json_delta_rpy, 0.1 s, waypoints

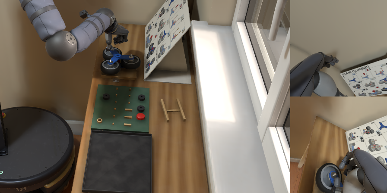R 430 -108 833, 1 2 -100, 64 77 2, 13, tips 17 27 107, 17 66 108, 7 43 74, -10 41 64, -22 40 58. L 610 -23 1313, 0 0 -100, -100 0 0, 96, tips 15 12 123, 21 -106 124, 4 -106 125, -13 -107 122, -28 -104 102. Camera 111 -1605 1815, 24 74 -63, 97 -24 8

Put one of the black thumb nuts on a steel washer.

{"right": {"position": {"x": 0.3, "y": 0.1, "z": 6.4}, "thumb": {"thumb_x": -0.2, "thumb_y": -0.3, "thumb_z": 0.0}, "index": {"index_x": 0.0, "index_y": -0.2, "index_z": 0.0}, "middle": {"middle_x": 0.0, "middle_y": 0.1, "middle_z": 0.1}, "ring": {"ring_x": 0.0, "ring_y": 0.0, "ring_z": 0.6}, "little": {"little_x": 0.2, "little_y": 0.0, "little_z": 0.1}}, "left": {"position": {"x": -0.5, "y": 0.0, "z": -0.4}}}
